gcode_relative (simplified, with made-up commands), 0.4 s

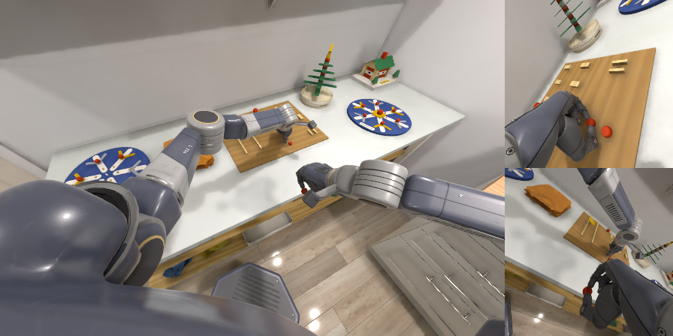R 392 -39 133, 0 0 -100, 77 64 0, 5, tips 18 32 107, 18 60 108, 6 46 63, -10 43 56, -22 42 51. L 729 82 10, 0 0 -100, -100 -10 0, 4, tips 18 -32 107, 18 -59 109, 7 -44 68, -10 -40 60, -21 -39 55. Base. Head 20 53. Camera 104 25 584, 56 21 -80, 34 -94 0

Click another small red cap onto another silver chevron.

T1 G91 G1 X0.0 Y0.0 Z0.0 A0.0 B0.0 C0.0 S0.0
T2 G91 G1 X0.1 Y0.2 Z11.7 A0.0 B0.0 C0.0 S0.0
T2 M100 (thumb) -0.9 -0.5 -0.8
T2 M100 (middle) 0.0 -0.1 -2.9
T2 M100 (ring) 0.0 -1.0 -1.0
T2 M100 (little) -1.0 -0.6 -2.6
